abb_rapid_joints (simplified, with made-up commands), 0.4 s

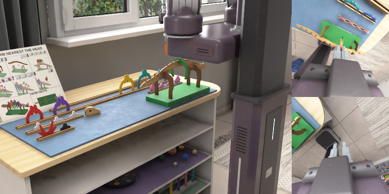R joints 71 -8 50 111 0 27 -43, 145 -441 1008, 0 0 -100, -47 -88 0, 16. L joints -44 34 16 88 -1 43 58, 378 -114 1014, 0 1 -100, 24 -97 -1, 5. Torso joints 783. Base. Camera -695 1147 1280, 66 -68 -31, -72 -69 -2
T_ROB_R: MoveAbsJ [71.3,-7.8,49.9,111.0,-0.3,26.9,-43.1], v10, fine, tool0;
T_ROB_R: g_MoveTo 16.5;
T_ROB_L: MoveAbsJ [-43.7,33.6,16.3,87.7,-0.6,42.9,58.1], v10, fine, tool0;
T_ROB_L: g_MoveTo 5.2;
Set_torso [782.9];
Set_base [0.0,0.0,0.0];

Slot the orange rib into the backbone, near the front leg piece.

T_ROB_R: MoveAbsJ [71.3,-7.9,49.9,111.1,-0.2,26.9,-43.1], v10, fine, tool0;
T_ROB_L: MoveAbsJ [-52.0,44.1,15.6,78.3,0.2,42.2,52.5], v300, fine, tool0;
T_ROB_L: g_MoveTo 0.1;
Set_base [0.1,-0.1,0.0];
